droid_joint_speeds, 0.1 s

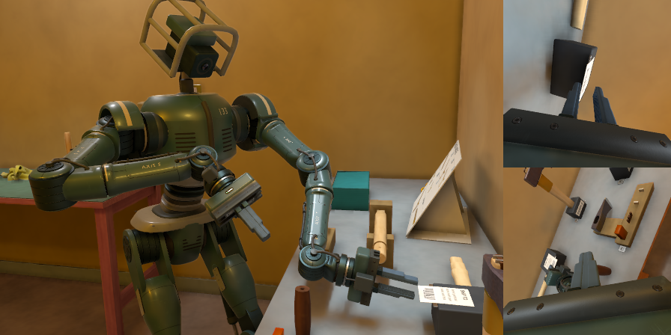R joints 74 44 -79 119 31 -70 -76, 548 -113 230, 79 17 -59, -17 -86 -48, 0. L joints 71 -1 -117 44 13 -82 31, 685 163 87, 75 63 -18, 14 12 98, 22. Torso joints 355. Base. Camera 1252 -609 533, -81 55 -19, 56 83 -3

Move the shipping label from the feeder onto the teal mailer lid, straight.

[0.00, 0.00, 0.00, 0.00, 0.00, 0.00, 0.00, 1.00, -0.06, -0.06, -0.01, -0.32, -0.05, 0.26, -0.03, 0.80, 0.000, 0.000, 0.000, 0.00]
